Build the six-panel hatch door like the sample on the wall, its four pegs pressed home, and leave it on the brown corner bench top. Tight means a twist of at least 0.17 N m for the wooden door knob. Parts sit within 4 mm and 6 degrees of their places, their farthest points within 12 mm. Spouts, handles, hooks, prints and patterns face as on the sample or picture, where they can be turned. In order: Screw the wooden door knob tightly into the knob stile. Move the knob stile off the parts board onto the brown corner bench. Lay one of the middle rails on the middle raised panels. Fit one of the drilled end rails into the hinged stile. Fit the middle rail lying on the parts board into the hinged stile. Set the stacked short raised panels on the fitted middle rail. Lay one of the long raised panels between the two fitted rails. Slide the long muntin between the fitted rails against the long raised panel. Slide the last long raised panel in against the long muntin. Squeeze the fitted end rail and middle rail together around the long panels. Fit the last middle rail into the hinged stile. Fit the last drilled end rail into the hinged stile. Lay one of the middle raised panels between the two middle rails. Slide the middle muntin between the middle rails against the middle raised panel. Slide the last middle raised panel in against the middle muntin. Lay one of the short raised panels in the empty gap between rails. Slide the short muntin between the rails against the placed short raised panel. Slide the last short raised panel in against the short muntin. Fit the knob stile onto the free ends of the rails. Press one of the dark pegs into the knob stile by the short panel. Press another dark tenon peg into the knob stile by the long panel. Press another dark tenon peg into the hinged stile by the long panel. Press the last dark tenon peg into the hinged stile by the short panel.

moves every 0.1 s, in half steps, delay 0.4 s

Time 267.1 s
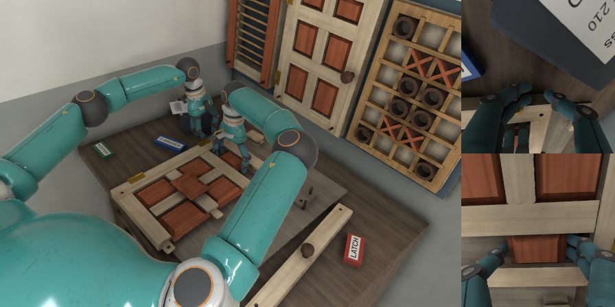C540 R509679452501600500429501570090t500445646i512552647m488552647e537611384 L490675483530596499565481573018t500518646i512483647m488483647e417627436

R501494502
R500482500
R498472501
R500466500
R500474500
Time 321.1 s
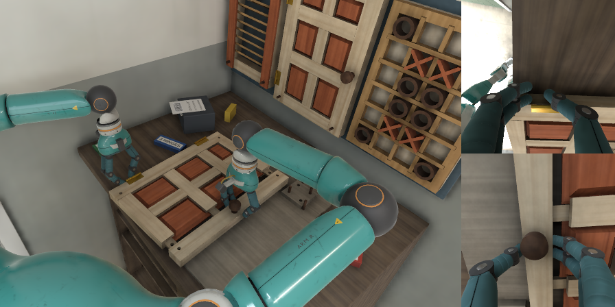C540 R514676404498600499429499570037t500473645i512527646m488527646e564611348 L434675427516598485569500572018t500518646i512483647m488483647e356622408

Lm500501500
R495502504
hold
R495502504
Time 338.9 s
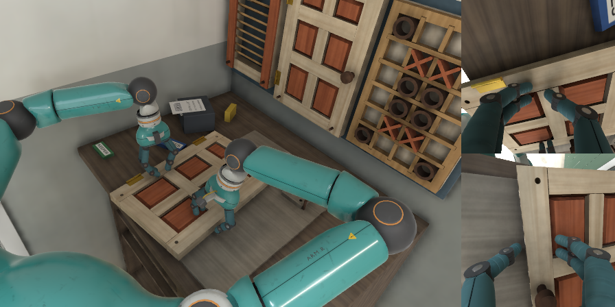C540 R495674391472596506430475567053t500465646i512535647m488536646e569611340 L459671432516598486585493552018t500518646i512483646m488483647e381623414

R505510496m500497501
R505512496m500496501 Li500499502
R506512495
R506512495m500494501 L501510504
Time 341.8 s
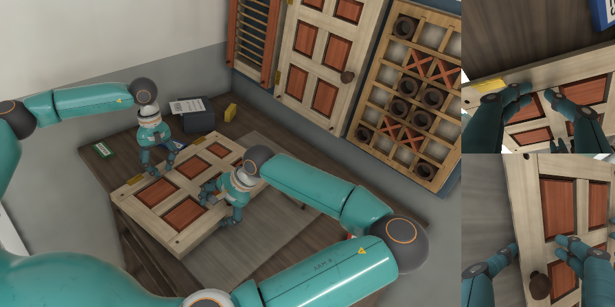C540 R499674398462590519435459564057t500460646i512535647m488534646e573615333 L459671432516598486585493552018t500518646i512483646m488483647e381622414

Rt500509499
R497500502t500503500i500495500m500496501 L502510499
R503500498t500501500i500488500m500488501 L500506500
R510494493t500500499i500488500m500488500 L498498501
R511474494t500499500i500487500m500487500 L496488505499500498500
R514452502t500504500i500498499m500497499e499480486 L490476513
R535446516498500497500t500517498i500491497m500491497 L470470533498492501500i500502499
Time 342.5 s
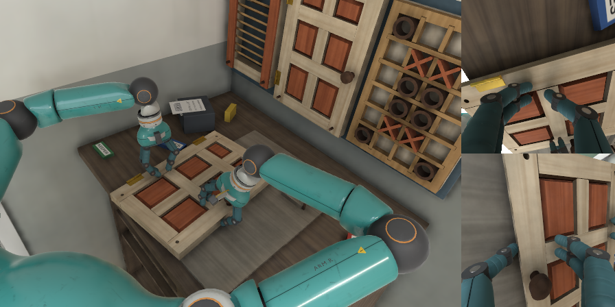C540 R499674398462590519435459564055t500461646i512533647m488533647e573615334 L459670432516598486585493552018t500518646i512483647m488483647e381622414

R560450530496502491500t500507500i500495500m500495500 L450472557497484502500i500504498
R580470543491504482500t500512500i500496500m500496500 L440484573495480504500
R591490552486504475500t500510501i500498501m500498501 L436492575496480505500i500503499
R598504554485504474500t500511500 L437500572496482505500i500502499
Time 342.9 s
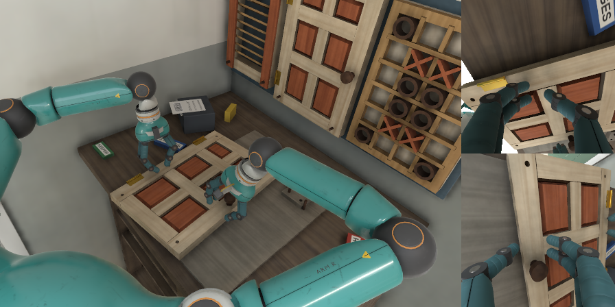C540 R502666398462590519435459564042t500462645i512521647m488521647e573613330 L457667435516598486585493552020t500518646i512478649m488483647e381621414

R600506553486506475500t500507498i500493498m500493498e480496543 L442500566496482505500
R600506553485506474500t500517492i500484494m500484494e475494546 L456500551498486504500
R597504552487504472500t500502500i500499500m500499500e471496552 L472500533498492501500
R588510547488504477500t500509497i500495498m500496498e473502548 L486500515
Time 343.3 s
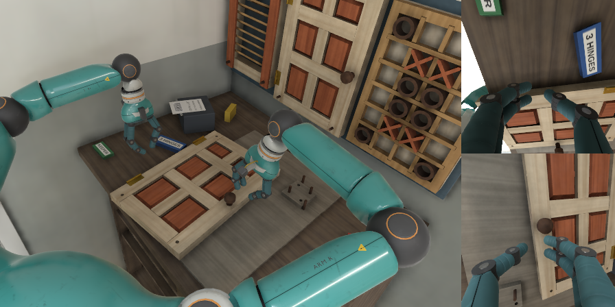C540 R521661408475596513432473568022t500477645i512517646m488516646e571611334 L444663450516598485577498564018t500518646i512482647m488483647e378620414

R574516539492504483500t500494505i500509504m500509504 L496502505
R550524527497502490500t500495503
R528524514t500494503
R512514506
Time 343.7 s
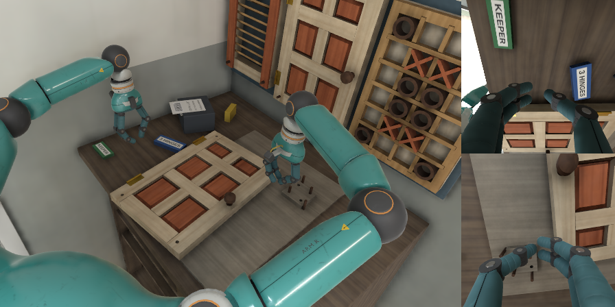C540 R543662419494600503431494572003t500488642i512508644m488508644e566610344 L435663460516597484571500571018t500518646i512483647m488483647e378621414

hold
Ri500501500m500501500
hold
hold
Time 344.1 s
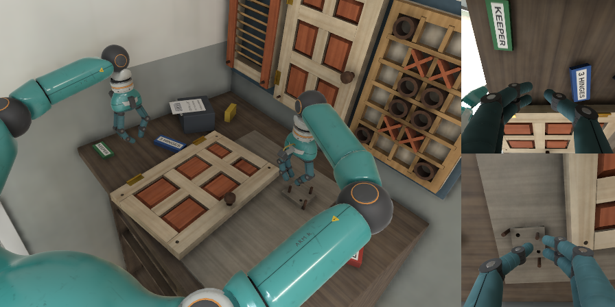C540 R552667424500600500432500573014t500483645i512515647m488515647e563612350 L435664460516597484571500571018t500518646i512483647m488483647e379621414

R498512497
R496522495
R499524496
R500520500
R500518500
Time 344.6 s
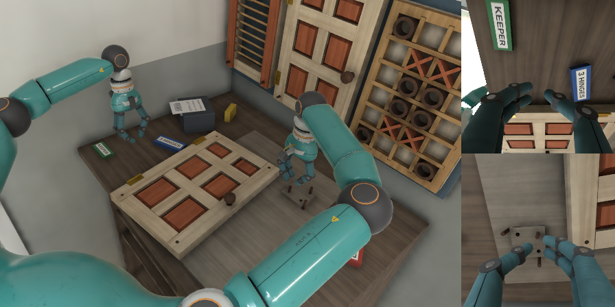C540 R552667424500600500432500573015t500483645i512516647m488516647e563613350 L435664460516598484571500571018t500518646i512483647m488483647e379621414

R500516500
hold
hold
hold
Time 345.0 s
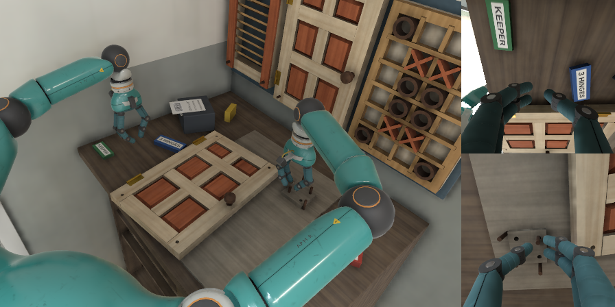C540 R552672423500600500432500573016t500483645i512516647m488516647e564614349 L435664460516598484571500571018t500518646i512483647m488483647e379621414

hold
hold
Rt500505500i500494500m500494500
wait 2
Rt500505500i500494500m500494500
Rt500505500i500494500m500494500
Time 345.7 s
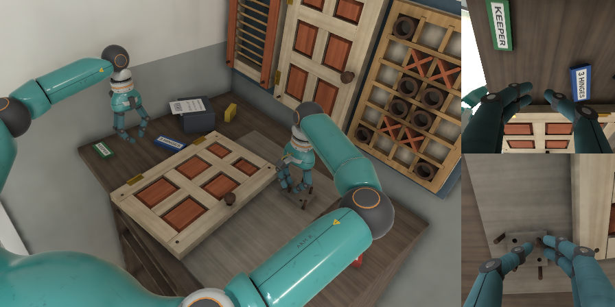C540 R552674423500600500432500573016t500483645i512516647m488516647e565615349 L435664460516597484571500571018t500518646i512483647m488483647e379621414

Rt500505500i500494500m500494500
Rt500501499i500497499m500498499
Rt500505497i500494497m500497498
R500498500t500509495i500491495m500495496
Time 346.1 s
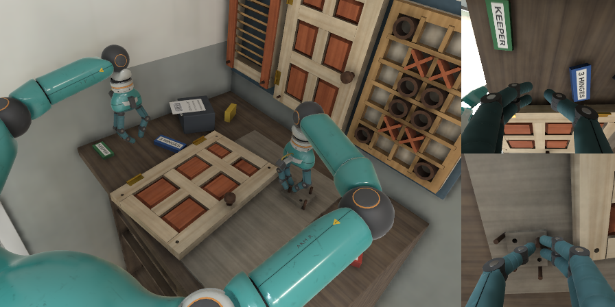C540 R552674423500600500432500573005t500488645i512510647m488510647e565615349 L435664460516597484571500571018t500518646i512483647m488483647e379621414

R500490500t500510495m500495497
R498478501t500510496i500490496m500495498
R498470501t500508497
R492462516i500489495
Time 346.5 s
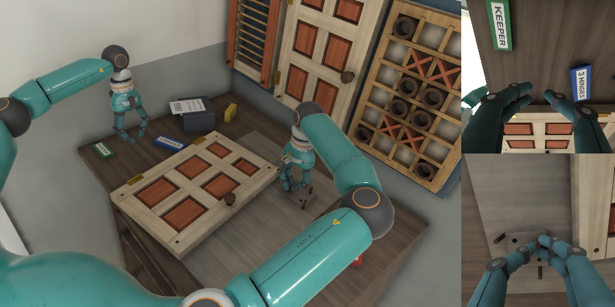C540 R552674423500600500432500573000t500490645i512508648m488505646e565615349 L435664460516597484571500571018t500518646i512483647m488483647e379621414

R474452542501500502500e463480540
R459458566502500503500e444482559
R452478579504500505500
R455498574504500505500
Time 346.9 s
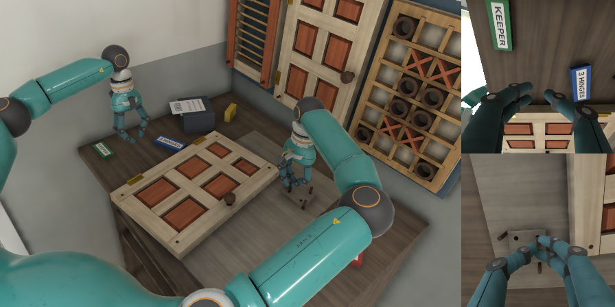C540 R552669424500600500432500573000t500493644i512509647m488502644e564614349 L435664460516597484571500571018t500518646i512483647m488483647e379621414

R465508556
R480508533
R492504513
R500502503
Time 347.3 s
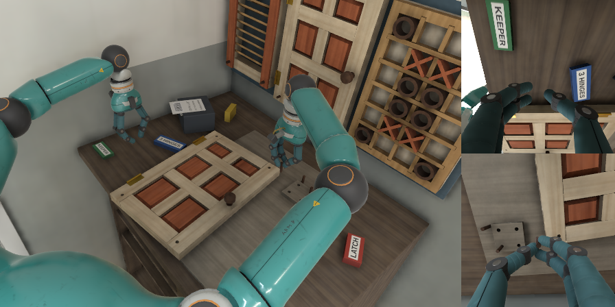C540 R544661436497600502432497573000t500492645i512508647m488501644e553612361 L435664460516598484571500571018t500518646i512483647m488483647e379621414

hold
hold
hold
hold
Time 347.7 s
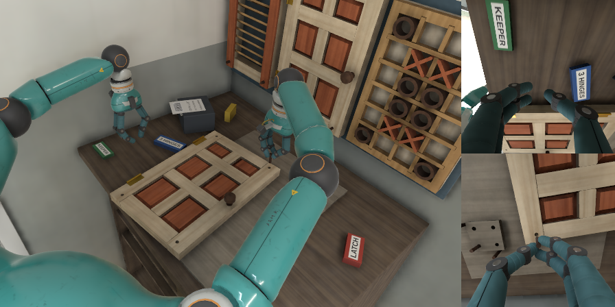C540 R539663445496600502432496573000t500492645i512508647m488501644e545614369 L435664460516598484571500571018t500518646i512483647m488483647e379621414

hold
R502500499499500506500
R503500498498500511500
R504500499498500511500
R504500499499500508500
R502500499498500504500
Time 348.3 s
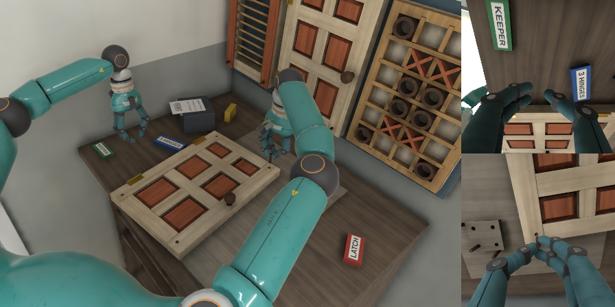C540 R539663445496600503432495573000t500492645i512508647m488501644e545614369 L435664460516597484571500571018t500518646i512483647m488483647e379621414

hold
hold
hold
hold
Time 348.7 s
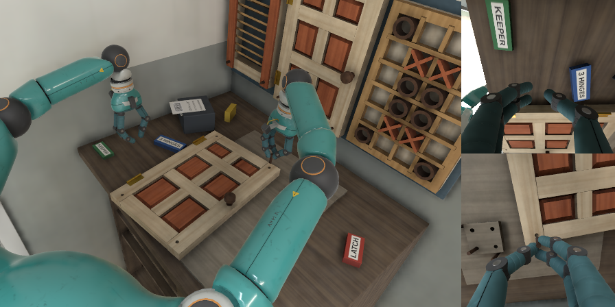C540 R540663444488599502433491574000t500492645i512508647m488501644e545615369 L435664460516597484571500571018t500518646i512483647m488483647e379621414

R499502498
R497506500498500501500
R498510501
R498512501
R500512500
R502512499
